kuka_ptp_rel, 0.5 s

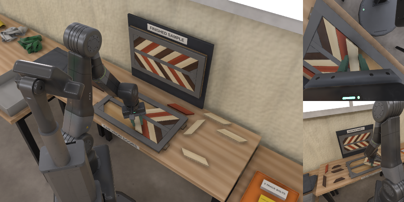R joints 44 28 122 -14 25 153, 234 -291 49, -1 -14 -99, 8 99 -14, 31. Torso joints 478. Base. Camera -690 -170 1124, 70 -15 -70, -21 -98 -1

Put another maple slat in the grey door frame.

PTP_REL {A1 0.11, A2 1.51, A3 0.31, A4 -1.01, A5 -1.77, A6 1.00}
GRIP(20.1)
